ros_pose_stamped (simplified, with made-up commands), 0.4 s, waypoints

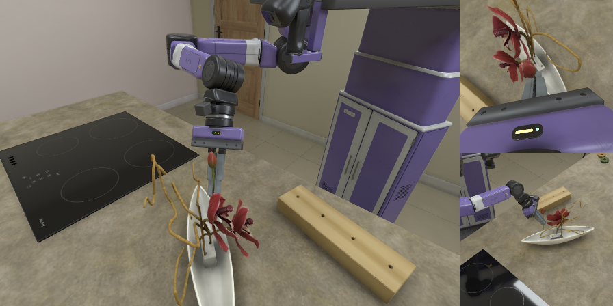R 721 400 137, 25 48 -84, 87 -49 -2, 3. Camera 820 791 510, -27 -78 -56, -94 33 -1
pose: {position: {x: 0.7214, y: 0.4000, z: 0.1369}, orientation: {x: -0.830, y: -0.481, z: -0.238, w: 0.150}}
gripper: {position: 0.0030}

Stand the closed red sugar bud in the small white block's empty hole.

pose: {position: {x: 0.7579, y: 0.4228, z: 0.1377}, orientation: {x: -0.835, y: -0.471, z: -0.243, w: 0.145}}
gripper: {position: 0.0000}
